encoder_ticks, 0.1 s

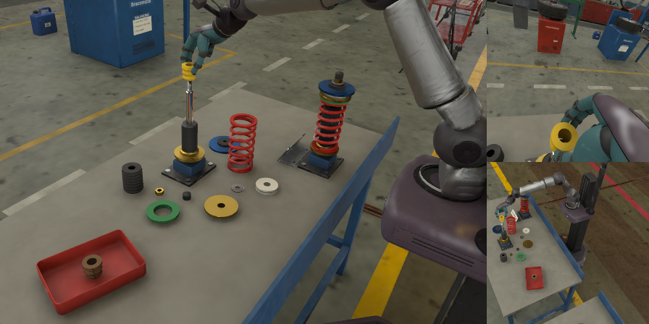R joints -12 40 -24 71 29 31 15, 751 9 1084, 18 33 -93, 88 -47 0, 34, tips 14 22 124, 24 72 125, 6 71 126, -10 43 56, -22 42 51. Torso joints 695. Base. Camera 65 869 1502, 42 -72 -55, -84 -54 7
1906,2501,1772,2859,2381,2397,2222,34,14,22,124,24,72,125,6,71,126,-10,43,56,-22,42,51,695,0,0,2048

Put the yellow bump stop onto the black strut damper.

1924,2530,1807,2892,2401,2332,2193,20,15,36,121,23,65,124,6,65,124,-11,43,56,-22,42,51,695,0,0,2048
